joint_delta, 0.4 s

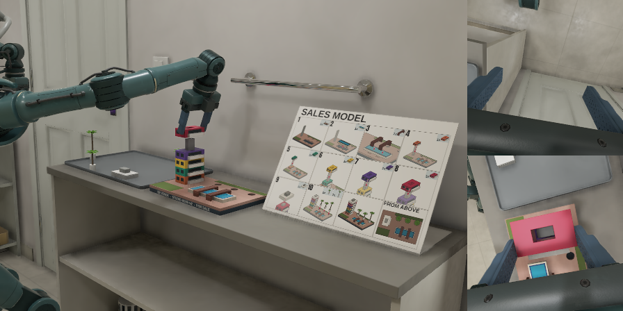R joints 111 56 -100 47 -64 105 -92, 518 -464 986, 2 38 -93, 100 -4 0, 75. L joints -15 125 35 126 -54 82 -131, 324 262 985, 0 0 -100, 0 100 0, 110. Torso joints 270. Base. Camera -482 -1540 1216, 72 66 -21, 68 -74 2

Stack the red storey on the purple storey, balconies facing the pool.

R489507501511500488500490 B500500500
